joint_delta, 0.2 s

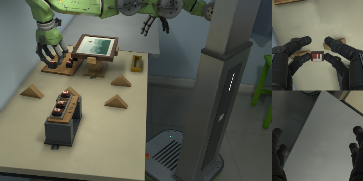R joints -17 -41 68 83 56 -143 3, 365 -110 96, 0 -1 -100, 34 94 -1, 126, tips 18 -74 147, 18 74 147, -18 74 147, -18 -74 147. L joints 65 7 76 15 62 -136 13, 316 595 147, 9 -22 -97, -91 -40 1, 23, tips 18 20 147, 18 -19 147, -18 -20 146, -18 20 147. Torso joints 751. Base. Camera -592 1201 672, 54 -67 -52, -74 -66 9

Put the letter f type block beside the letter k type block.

R500501496501498503497500 L546459545500485556646500t500500501i500500500m500505499r500495499 T501 B500500500
